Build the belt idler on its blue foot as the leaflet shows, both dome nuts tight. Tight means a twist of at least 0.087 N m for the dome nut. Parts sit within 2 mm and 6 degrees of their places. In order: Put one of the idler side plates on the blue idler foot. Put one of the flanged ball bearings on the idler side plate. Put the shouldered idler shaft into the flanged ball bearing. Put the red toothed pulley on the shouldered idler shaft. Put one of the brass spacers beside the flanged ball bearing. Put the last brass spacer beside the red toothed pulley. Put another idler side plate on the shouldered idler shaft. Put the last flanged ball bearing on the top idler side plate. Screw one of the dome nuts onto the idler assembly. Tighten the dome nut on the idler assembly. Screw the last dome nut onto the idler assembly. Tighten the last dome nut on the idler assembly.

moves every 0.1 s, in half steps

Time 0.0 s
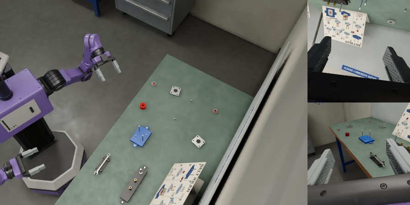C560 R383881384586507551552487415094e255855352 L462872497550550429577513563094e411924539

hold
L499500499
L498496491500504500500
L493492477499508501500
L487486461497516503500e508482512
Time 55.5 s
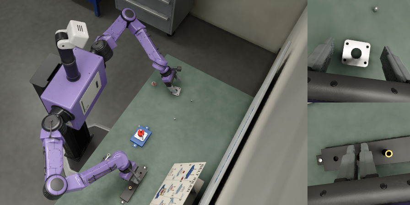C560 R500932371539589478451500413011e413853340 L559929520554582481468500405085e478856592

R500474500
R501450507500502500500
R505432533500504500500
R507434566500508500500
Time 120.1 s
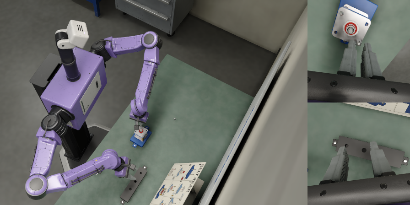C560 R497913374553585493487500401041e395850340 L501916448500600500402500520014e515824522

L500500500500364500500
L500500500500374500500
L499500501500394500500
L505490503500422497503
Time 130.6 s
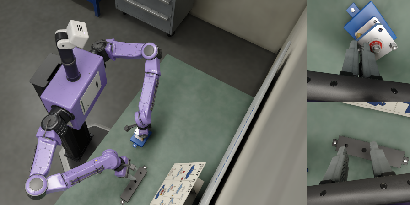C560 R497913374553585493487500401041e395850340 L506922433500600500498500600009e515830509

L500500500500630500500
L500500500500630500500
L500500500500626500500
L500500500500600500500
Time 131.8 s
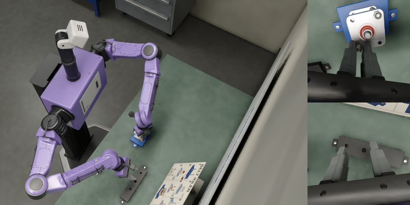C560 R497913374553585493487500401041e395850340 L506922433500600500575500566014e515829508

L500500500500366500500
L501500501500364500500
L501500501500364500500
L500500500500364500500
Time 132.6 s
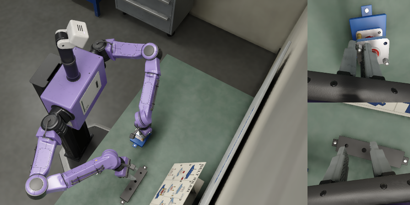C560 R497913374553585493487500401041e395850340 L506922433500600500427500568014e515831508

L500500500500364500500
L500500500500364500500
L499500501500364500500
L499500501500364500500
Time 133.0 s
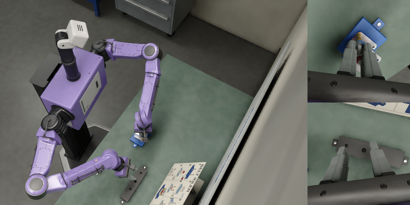C560 R497913374553585493487500401041e395850340 L506922433500600500400500492014e516832509

L499500501501364499500
L500500500501364499500
L500500500500364500500
L500500500500366500500e501504501
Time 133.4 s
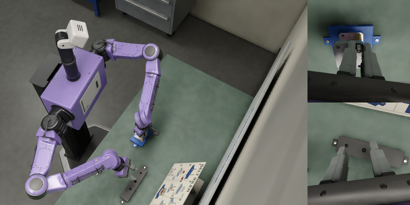C560 R497913374553585493487500401041e395850340 L506922433500600500439500421014e516833509

L500500500500364500500
L500500500500364500500
L500500500500364500500
L500500500500364500500
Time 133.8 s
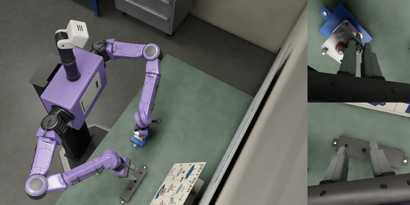C560 R497913374553585493487500401041e395850340 L506922433500600500518500402014e517834510

L500500500500368500500
L500498500500386500500
L499500501500410500500
L499500501500446500500
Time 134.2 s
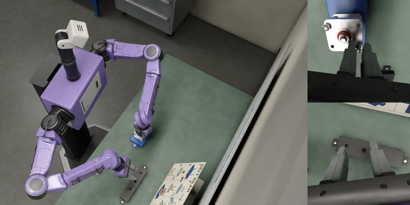C560 R497913374553585493487500401041e395850340 L506922433500600500578500438014e517836511

hold
hold
hold
L500500500501500501486
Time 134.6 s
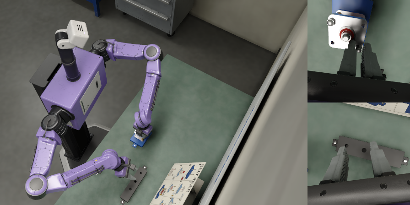C560 R497913374553585493487500401041e395850340 L506922433500600500585500447014e518837511

hold
hold
hold
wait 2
L500500500500546500500
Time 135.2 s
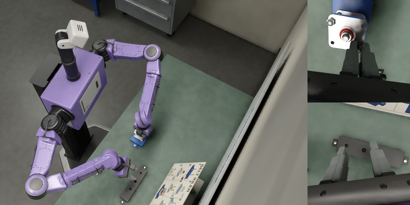C560 R497913374553585493487500401041e395850340 L506922433500600500585500447009e517837511

L500500500500592500500
L500500500499628499500
L500500500499636499500
L500500500500636500500
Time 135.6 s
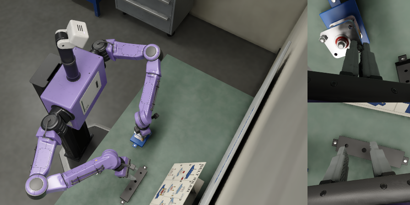C560 R497913374553585493487500401041e395850340 L506922433500600500536500407009e517835510

L500500500500636500500
L500498500500636500500
L500498500500636500500
L500498500500636500500
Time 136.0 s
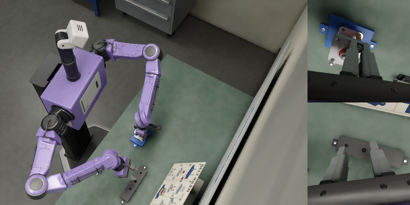C560 R497913374553585493487500401041e395850340 L506922433500600500455500411009e516834510

L500498500500636500500e495484497
L500498500499636501500
L500498500499636501500
L500498500500636500500
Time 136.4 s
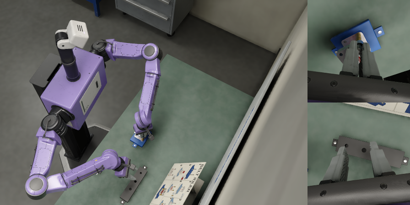C560 R497913374553585493487500401041e395850340 L506922433500600500404500474009e516832509

L500498500500636500500
L500498500500636500500
L500498500499636501500
L500498500499636501500
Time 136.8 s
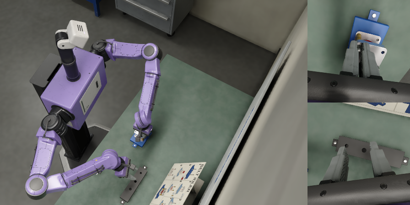C560 R497913374553585493487500401041e395850340 L506922433500600500416500554009e515831508

L500498500499636501500
L500498500500636500500
L500498500500636500500
L500498500500636500500
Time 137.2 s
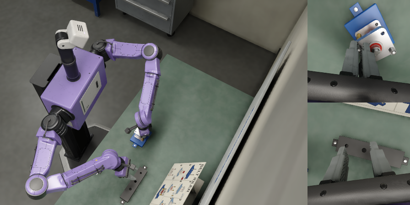C560 R497913374553585493487500401041e395850340 L506922433500600500484500599009e515830508

L500498500500636500500
L500498500500636500500
L500498500500632500500
L500498500500614500500
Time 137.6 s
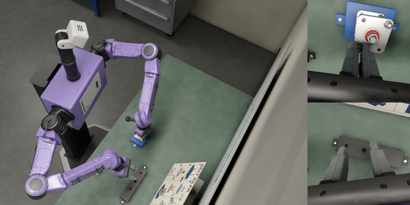C560 R497913374553585493487500401041e395850340 L506922433500600500562500579009e515830508

L500498500500590500500
L500498500500554500500
L500498500500526500510
L500498500500506500505
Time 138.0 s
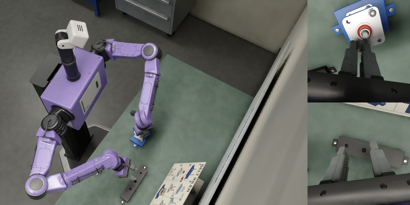C560 R497913374553585493487500401041e395850340 L506922433500600500588500547019e515830508

L500498500500492500500
L500500500500452500500e499496499
L500500500500408500500
L501500501500376500500
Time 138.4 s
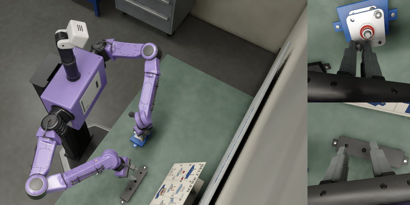C560 R497913374553585493487500401041e395850340 L506922433500600500575500566014e515829508

L501500501500366500500
L500500500500366500500
L499500501500364500500
L499500501500364500500
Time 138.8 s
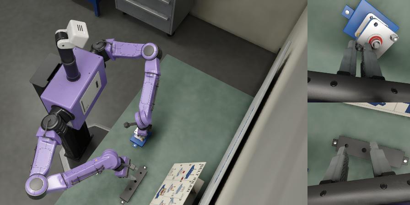C560 R497913374553585493487500401041e395850340 L506922433500600500502500600014e515830508

L499500501500364500500
L500500500500364500500e500500500
L500500500500364500500
L500500500500364500500
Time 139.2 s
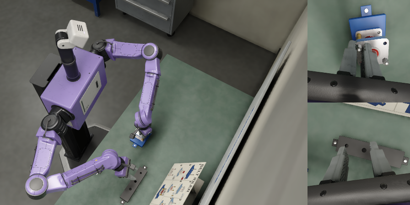C560 R497913374553585493487500401041e395850340 L506922433500600500435500576014e515831508

L500500500500364500500
L500500500501364499500
L500500500501364499500
L500500500501364499500
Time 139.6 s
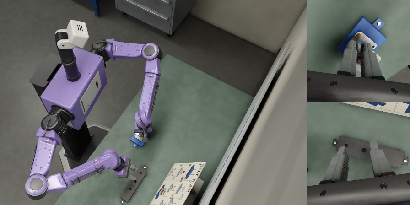C560 R497913374553585493487500401041e395850340 L506922433500600500400500492014e516832509

L500500500499364499500
L500500500499364499500
L499500501500366500500
L500500500500366500500e500502500
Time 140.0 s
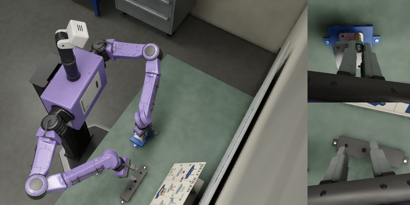C560 R497913374553585493487500401041e395850340 L506922433500600500431500428014e516833510

L501500501500364500500
L500500500500364500500
L500498500500364500500
L500498500500364500500
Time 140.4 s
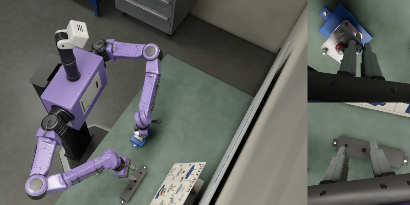C560 R497913374553585493487500401041e395850340 L506922433500600500517500401014e517834510

L500500500500368500500
L499500501500386500500
L500500500501410501500
L500500500501446501500
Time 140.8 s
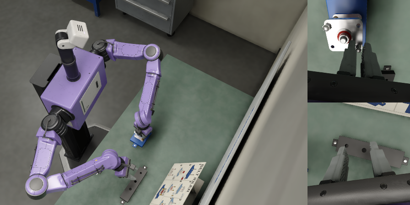C560 R497913374553585493487500401041e395850340 L506922433500600500578500438014e517836511

L500500500500474500500
hold
hold
hold
